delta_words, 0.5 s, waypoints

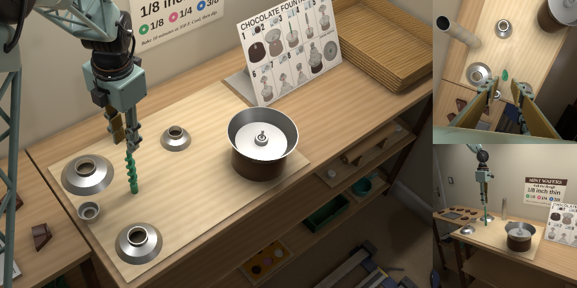R -195 945 802, 1 100 0, 79 -1 -62, 38. Base. Camera 1187, 3 77 64, 100 -4 0

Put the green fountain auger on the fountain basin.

R right 4 down 45 away 1 tipaway 0 B500500500
